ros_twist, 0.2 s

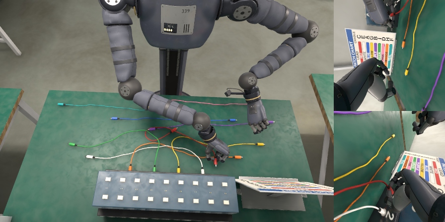R 535 182 854, 60 -10 -79, 2 99 -12, 2, tips 17 35 106, 18 58 107, 7 45 62, -10 44 55, -22 42 50. L 386 389 908, 20 67 -72, -96 28 0, 9, tips 18 -30 106, 17 -65 108, 7 -43 74, -10 -41 66, -21 -39 60. Base. Camera 791 -37 1760, -49 1 -87, -2 100 2

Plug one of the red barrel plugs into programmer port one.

right_twist: {linear: {x: 0.046, y: -0.003, z: -0.070}, angular: {x: -0.02, y: 0.45, z: -0.03}}
right_gripper: {position: 0.000}
right_thumb: {thumb_x: 0.000, thumb_y: 0.000, thumb_z: 0.000}
right_index: {index_x: 0.000, index_y: 0.000, index_z: 0.000}
right_middle: {middle_x: 0.000, middle_y: 0.000, middle_z: 0.000}
right_ring: {ring_x: 0.000, ring_y: 0.000, ring_z: 0.000}
right_little: {little_x: 0.000, little_y: 0.000, little_z: 0.000}
left_twist: {linear: {x: 0.000, y: 0.000, z: 0.000}, angular: {x: 0.00, y: 0.00, z: 0.00}}
left_gripper: {position: 0.009}
left_thumb: {thumb_x: 0.000, thumb_y: 0.000, thumb_z: 0.000}
left_index: {index_x: 0.000, index_y: 0.000, index_z: 0.000}
left_middle: {middle_x: 0.000, middle_y: 0.000, middle_z: 0.000}
left_ring: {ring_x: 0.000, ring_y: 0.000, ring_z: 0.000}
left_little: {little_x: 0.000, little_y: 0.000, little_z: 0.000}
cmd_vel: {linear: {x: 0.000, y: 0.000}, angular: {z: 0.00}}
